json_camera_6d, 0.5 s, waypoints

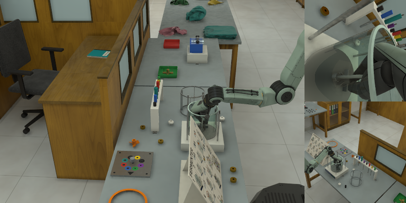R 277 106 1941, 36 66 67, -77 -20 61, 0, tips 19 47 148, 22 62 150, 8 54 83, -14 49 73. Base. Camera 1151, -3 -87 -49
{"arm": {"position": [0.277, 0.106, 1.941], "rotation": [-0.532, 0.728, -0.433, -0.769, -0.201, 0.607], "gripper": 0.000, "thumb": [0.019, 0.047, 0.148], "index": [0.022, 0.062, 0.150], "middle": [0.008, 0.054, 0.083], "ring": [-0.014, 0.049, 0.073]}, "base": [0.000, 0.000, 0.000]}

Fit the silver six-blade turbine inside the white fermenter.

{"arm": {"position": [0.276, 0.106, 1.935], "rotation": [-0.583, 0.695, -0.421, -0.737, -0.234, 0.634], "gripper": 0.001, "thumb": [0.019, 0.049, 0.147], "index": [0.023, 0.060, 0.150], "middle": [0.008, 0.053, 0.082], "ring": [-0.014, 0.049, 0.073]}, "base": [0.000, 0.000, 0.000]}
